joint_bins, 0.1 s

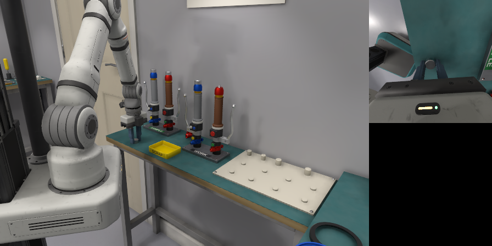R joints -68 34 121 0 25 -59, 225 411 9, 0 0 -100, 80 60 0, 27. Torso joints 419. Camera 223 -719 499, 18 92 -35, 98 -20 0

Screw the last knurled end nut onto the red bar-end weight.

128 125 128 128 130 128 39 128
